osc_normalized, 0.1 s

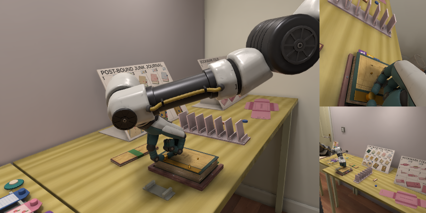R 487 -331 814, 0 0 -100, -90 -44 0, 3, tips 17 33 107, 19 58 108, 6 45 62, -10 43 56, -22 41 51. Base. Camera 541 181 1092, -8 -97 -25, -99 10 -5

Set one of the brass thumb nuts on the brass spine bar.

[0.000, 0.000, 0.000, 0.000, 0.000, 0.000, 0.83, 0.000, -0.014, 0.002, 0.001, 0.014, 0.002, 0.000, 0.000, 0.000, 0.000, 0.000, 0.000, 0.000, 0.000, 0.000, 0.000, 0.000, 0.000]
